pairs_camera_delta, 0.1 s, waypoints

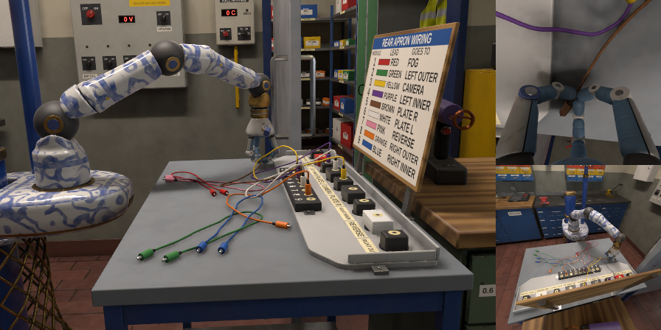R 41 -8 1525, 2 98 22, -96 -4 29, 3, tips 0 -12 132, 5 3 133, -8 5 132. Base. Camera 1203, -3 -97 -22

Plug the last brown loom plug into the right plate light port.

position x=+0 y=-12 z=-3 rotation rx=+0.0 ry=+0.0 rz=+0.1 grip=-3 thumb thumb_x=+0 thumb_y=+2 thumb_z=-2 index index_x=-3 index_y=-2 index_z=-3 middle middle_x=+2 middle_y=-2 middle_z=-1 | base forward=+0 left=+0 turn_left=+0.0
